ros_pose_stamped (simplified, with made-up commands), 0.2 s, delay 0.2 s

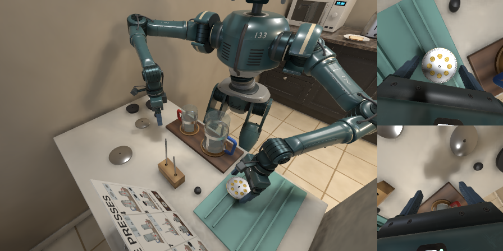R 431 -230 910, 0 0 -100, -68 -73 0, 90. L 509 209 837, 22 -28 -94, -79 -61 0, 98. Base. Camera 862 226 1424, -61 -40 -68, -55 83 0
right_pose: {position: {x: 0.4307, y: -0.2296, z: 0.9103}, orientation: {x: -0.931, y: 0.366, z: 0.001, w: 0.002}}
right_gripper: {position: 0.0896}
left_pose: {position: {x: 0.5094, y: 0.2090, z: 0.8373}, orientation: {x: 0.882, y: -0.435, z: 0.161, w: 0.077}}
left_gripper: {position: 0.0980}
base: {forward: 0.0000, left: 0.0000, turn_left: 0.000}

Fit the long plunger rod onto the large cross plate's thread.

right_pose: {position: {x: 0.4305, y: -0.2294, z: 0.9105}, orientation: {x: -0.931, y: 0.366, z: 0.001, w: 0.002}}
left_pose: {position: {x: 0.5149, y: 0.1911, z: 0.8950}, orientation: {x: 0.904, y: -0.395, z: 0.145, w: 0.078}}
base: {forward: 0.0000, left: -0.0001, turn_left: 0.000}
